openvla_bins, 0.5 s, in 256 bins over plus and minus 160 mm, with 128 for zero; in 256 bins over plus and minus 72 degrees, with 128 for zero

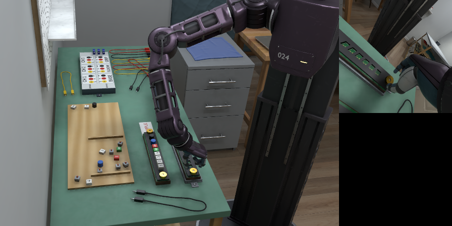R 82 176 1280, -7 84 53, 96 -9 26, 19, tips 12 17 105, 13 62 106, 5 36 62, -8 34 55, -18 33 50. Base. Camera 896, 7 -84 -54

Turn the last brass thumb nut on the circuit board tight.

127 139 134 131 100 110 61 128 128 128 128 128 128 128 128 128 128 128 128 128 128 128 128 128 128
